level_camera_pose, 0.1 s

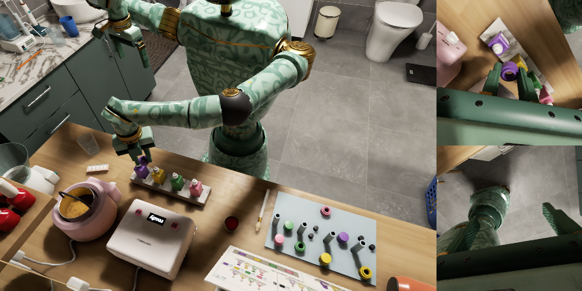R -326 521 809, 0 100 0, -84 0 54, 110. L -269 668 471, 1 100 0, 96 -1 28, 28. Base. Camera 805, -3 79 61, 100 4 0
R418630452500600500416500554110 L433667368501600500596499528028 B500500500

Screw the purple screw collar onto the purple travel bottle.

R419630452500600500416500554110 L426667370500600499596500530000
